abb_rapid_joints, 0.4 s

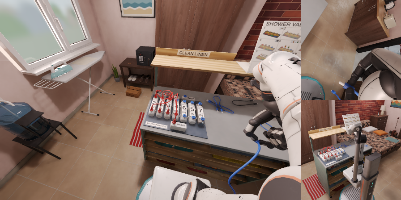R joints 23 -12 110 -76 128 32, 290 -201 1134, -34 28 -90, -35 -92 -15, 0, tips 26 52 154, 27 78 156, 9 64 88, -14 61 79, -31 59 72. Torso joints 470. Base. Head 14 43. Camera 20 175 1541, 71 17 -69, 23 -97 0
MoveAbsJ [22.5,-12.3,109.9,-75.9,127.8,31.7], vmax, fine, tool0;
g_MoveTo 0.0;
Set_thumb [25.6,51.9,153.8];
Set_index [26.7,78.1,156.4];
Set_middle [9.1,64.3,88.4];
Set_ring [-14.4,61.4,78.8];
Set_little [-31.4,59.4,71.9];
Set_torso [469.7];
Set_base [0.0,0.0,0.0];
Set_head [13.5,43.4];

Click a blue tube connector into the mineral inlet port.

MoveAbsJ [27.4,-16.8,123.3,-63.3,125.2,43.9], vmax, fine, tool0;
g_MoveTo 0.2;
Set_thumb [30.6,76.7,139.9];
Set_index [30.8,56.8,142.5];
Set_middle [9.1,64.3,87.8];
Set_ring [-15.0,61.1,78.2];
Set_little [-30.6,60.0,71.8];
Set_base [-0.2,0.1,0.0];
